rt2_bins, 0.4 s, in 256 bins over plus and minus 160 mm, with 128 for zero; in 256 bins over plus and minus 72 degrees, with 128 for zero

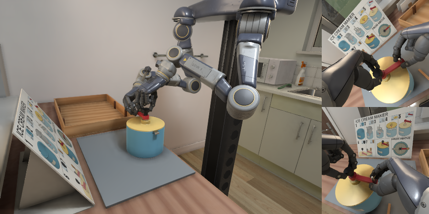R 423 -45 154, 0 77 -64, 100 1 0, 11, tips 15 31 124, 24 57 126, 7 57 126, -10 43 56, -22 42 51. L 421 32 191, 0 0 -100, -99 11 0, 21, tips 16 -29 124, 24 -65 125, 6 -65 124, -10 -40 64, -21 -39 58. Base. Camera 772 688 445, -51 -80 -31, -85 52 5

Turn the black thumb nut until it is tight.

0 128 128 128 128 128 128 255 128 128 128 128 128 128 128 128 128 128 128 128 128 128 128 127 128 127 128 129 46 239 128 127 128 128 130 127 128 130 127 128 128 125 128 127 126 128 128 128
